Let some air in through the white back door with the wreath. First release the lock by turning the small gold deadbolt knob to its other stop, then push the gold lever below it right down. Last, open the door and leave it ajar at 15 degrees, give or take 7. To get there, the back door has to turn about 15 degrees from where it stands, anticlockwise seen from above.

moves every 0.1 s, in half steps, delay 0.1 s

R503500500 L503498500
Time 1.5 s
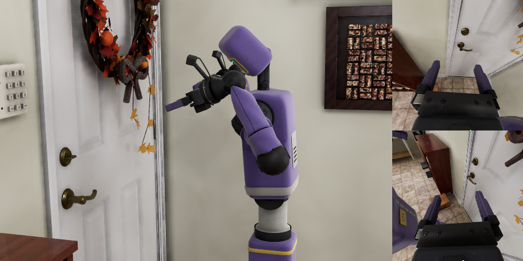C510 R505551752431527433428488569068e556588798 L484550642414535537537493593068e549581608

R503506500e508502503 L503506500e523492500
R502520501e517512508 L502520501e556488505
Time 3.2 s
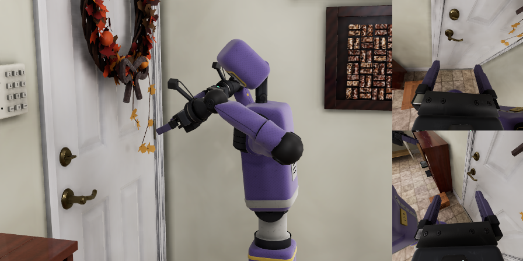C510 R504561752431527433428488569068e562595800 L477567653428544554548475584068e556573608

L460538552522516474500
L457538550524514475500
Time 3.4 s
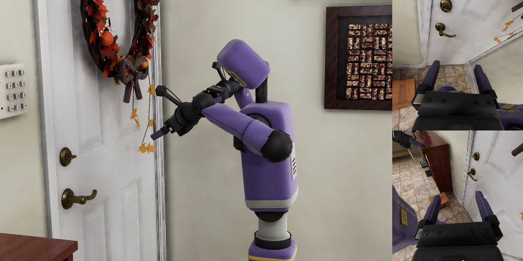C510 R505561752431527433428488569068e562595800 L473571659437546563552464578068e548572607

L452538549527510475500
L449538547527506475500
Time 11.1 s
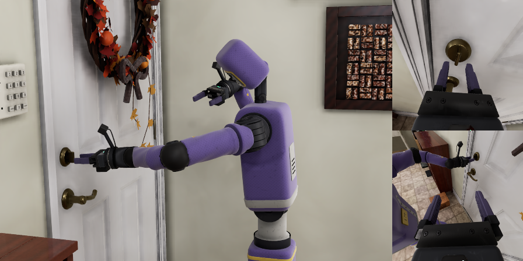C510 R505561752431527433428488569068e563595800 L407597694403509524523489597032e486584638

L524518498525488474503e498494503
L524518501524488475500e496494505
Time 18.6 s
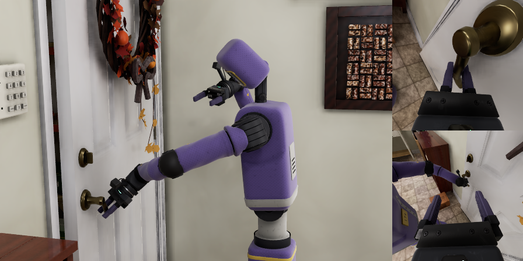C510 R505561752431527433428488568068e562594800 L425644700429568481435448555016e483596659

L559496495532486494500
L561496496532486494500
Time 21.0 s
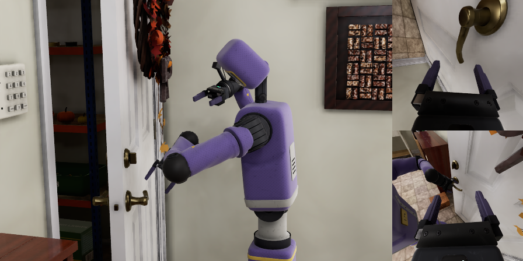C510 R505561752431527433428488569068e562595800 L467623706443581516419442504068e486594644

L515486517499500494500
hold
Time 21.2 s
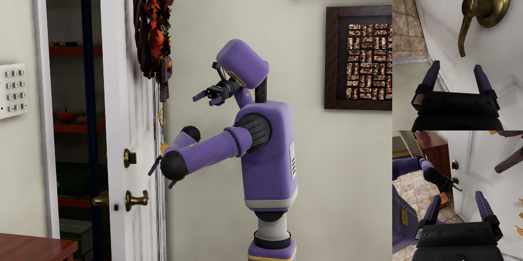C510 R505561752431527433428488569068e562595800 L469620709446582516417444504068e485593648

L503498500
L501498498
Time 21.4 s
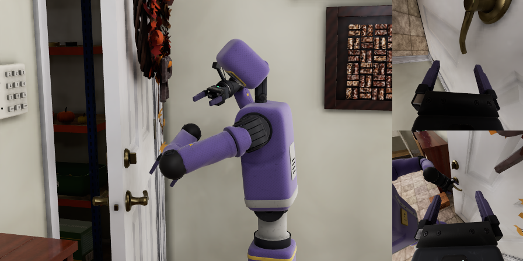C510 R505561752431527433428488569068e563595800 L470619710446583515416445504068e484593650

hold
hold
hold
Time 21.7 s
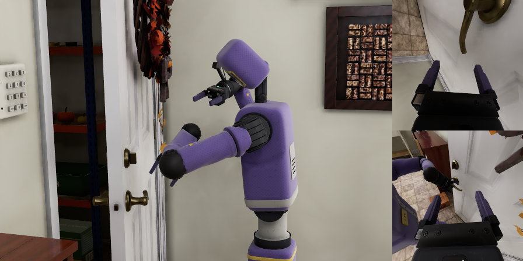C510 R505561752431527433428488569068e563595800 L470619710446583516416445504068e484593650

L501502498
L500502497
hold
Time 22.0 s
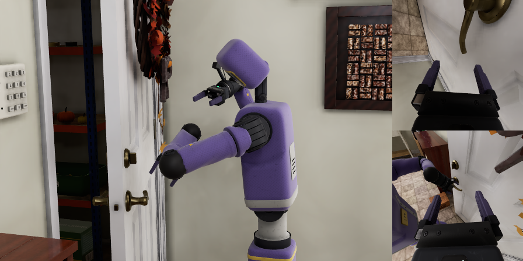C510 R505561752431527433428488569068e563595800 L470619710446583516416445504068e484593650

hold
hold
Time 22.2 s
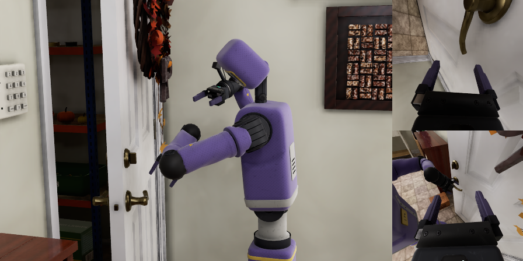C510 R505561752431527433428488569068e562595800 L469620710447583516416445504068e484593649

hold
hold
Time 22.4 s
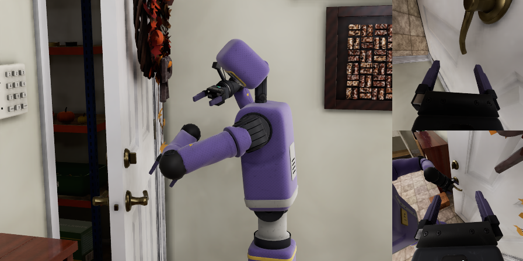C510 R505561752431527433428488569068e562595800 L469620710446583516416445504068e484593649

hold
hold
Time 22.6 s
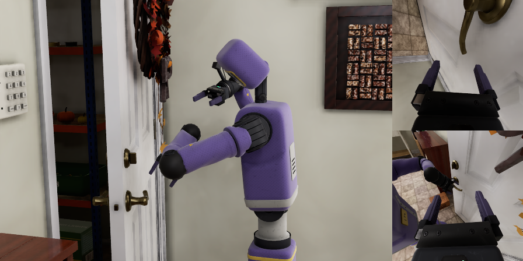C510 R505561752431527433428488569068e562595800 L469620710446583516416445504068e484593649

hold
hold
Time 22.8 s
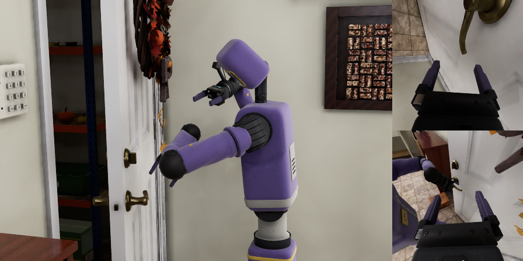C510 R505561752431527433428488569068e562595800 L469620710446583516416445504068e484593649

done
